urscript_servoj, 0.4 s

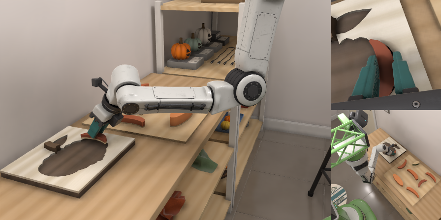R joints -86 4 43 94 -29 -72 -131, 768 228 58, 59 -3 -81, -5 -100 0, 24. Torso joints 536. Base. Camera 106 981 540, 44 -81 -39, -88 -47 -2
servoj([-1.5054, 0.0690, 0.7484, 1.6402, -0.5091, -1.2563, -2.2878])
rq_move(190)
set_torso([0.536])
set_base([0.000, 0.000, 0.0000])

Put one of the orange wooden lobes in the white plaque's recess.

servoj([-1.5048, 0.0647, 0.7456, 1.6328, -0.5080, -1.2487, -2.2787])
rq_move(215)
set_base([0.000, 0.000, 0.0001])
